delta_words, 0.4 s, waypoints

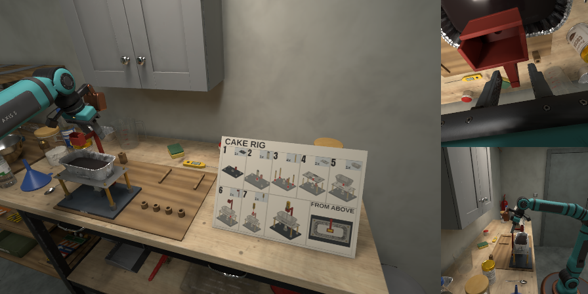R -476 361 767, 10 94 32, -95 0 31, 44. Base. Camera 611, -2 49 87, 100 5 0

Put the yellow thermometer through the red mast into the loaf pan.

R right 3 up 37 near 10 tipaway 0 B500500500
